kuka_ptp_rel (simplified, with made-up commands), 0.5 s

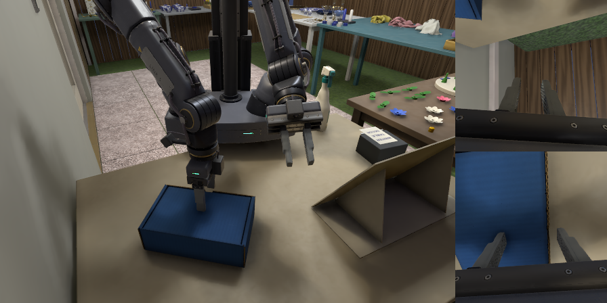R joints -10 50 13 97 -41 48 -28, 475 -59 712, 2 0 -100, -98 20 -2, 76. L joints -67 47 -66 126 -6 -24 23, 540 143 864, 87 3 -50, 3 99 11, 30. Torso joints 370. Base. Camera 995 13 1186, -83 -2 -55, -1 100 -2

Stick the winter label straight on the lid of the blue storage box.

R: PTP_REL {A1 -0.81, A2 -5.17, A3 2.02, A4 0.64, A5 2.70, A6 4.80, A7 -1.05}
R: GRIP(31.9)
L: PTP_REL {A1 -8.87, A2 -30.37, A3 -8.84, A4 3.54, A5 -19.12, A6 18.48, A7 -10.63}
